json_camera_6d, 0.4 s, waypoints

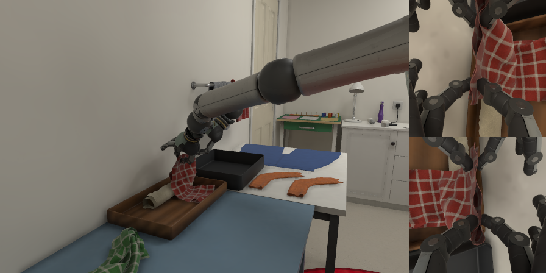R -46 59 1163, -70 71 -3, -70 -68 22, 0, tips 0 -8 146, 23 77 145, 0 9 149, -23 78 145. L -89 84 1086, -31 56 77, 70 68 -22, 0, tips 0 7 146, 23 -78 145, 0 -10 148, -23 -78 145. Camera 448, 0 -98 -19
{"right": {"position": [-0.046, 0.059, 1.163], "rotation": [-0.135, -0.177, -0.975, -0.702, -0.677, 0.220], "gripper": 0.000, "thumb": [0.000, -0.008, 0.146], "index": [0.023, 0.077, 0.145], "middle": [0.000, 0.009, 0.149], "ring": [-0.023, 0.078, 0.145]}, "left": {"position": [-0.089, 0.084, 1.086], "rotation": [0.645, -0.473, 0.600, 0.701, 0.680, -0.217], "gripper": 0.000, "thumb": [0.000, 0.007, 0.146], "index": [0.023, -0.078, 0.145], "middle": [0.000, -0.010, 0.148], "ring": [-0.023, -0.078, 0.145]}}

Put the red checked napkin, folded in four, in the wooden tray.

{"right": {"position": [-0.011, 0.134, 1.143], "rotation": [-0.138, -0.173, -0.975, -0.704, -0.676, 0.219], "gripper": 0.000, "thumb": [0.000, 0.005, 0.140], "index": [0.023, 0.077, 0.145], "middle": [0.000, -0.014, 0.138], "ring": [-0.023, 0.078, 0.145]}, "left": {"position": [-0.055, 0.155, 1.065], "rotation": [0.640, -0.480, 0.600, 0.708, 0.672, -0.217], "gripper": 0.000, "thumb": [0.000, -0.006, 0.140], "index": [0.023, -0.078, 0.145], "middle": [0.000, 0.009, 0.139], "ring": [-0.023, -0.078, 0.145]}}
